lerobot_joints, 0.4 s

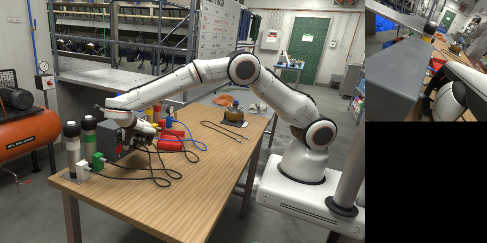R joints -31 50 68 -72 100 111, 707 188 46, 21 -11 -97, -6 -99 10, 0, tips 25 52 154, 26 79 156, 9 64 88, -14 61 79, -32 60 72. Torso joints 503. Base. Camera 132 935 531, 40 -85 -35, -89 -45 8
{"j1.pos": -31.0, "j2.pos": 49.8, "j3.pos": 68.2, "j4.pos": -72.0, "j5.pos": 99.9, "j6.pos": 110.6, "grip.pos": 0, "thumb_x.pos": 24.6, "thumb_y.pos": 51.8, "thumb_z.pos": 153.9, "index_x.pos": 26.0, "index_y.pos": 78.8, "index_z.pos": 156.1, "middle_x.pos": 9.0, "middle_y.pos": 63.8, "middle_z.pos": 88.4, "ring_x.pos": -14.4, "ring_y.pos": 61.2, "ring_z.pos": 78.8, "little_x.pos": -31.6, "little_y.pos": 59.5, "little_z.pos": 71.8, "t1.pos": 502.7, "forward.pos": 0.0, "left.pos": 0.0, "turn_left.pos": 0.0}

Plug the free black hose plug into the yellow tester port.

{"j1.pos": -30.7, "j2.pos": 50.8, "j3.pos": 66.4, "j4.pos": -72.2, "j5.pos": 100.4, "j6.pos": 109.7, "grip.pos": 0, "thumb_x.pos": 26.7, "thumb_y.pos": 63.4, "thumb_z.pos": 147.9, "index_x.pos": 28.1, "index_y.pos": 66.8, "index_z.pos": 149.3, "middle_x.pos": 9.0, "middle_y.pos": 63.8, "middle_z.pos": 88.5, "ring_x.pos": -14.5, "ring_y.pos": 61.3, "ring_z.pos": 78.3, "little_x.pos": -30.9, "little_y.pos": 59.5, "little_z.pos": 72.3, "t1.pos": 502.7, "forward.pos": 0.0, "left.pos": -0.2, "turn_left.pos": 0.0}
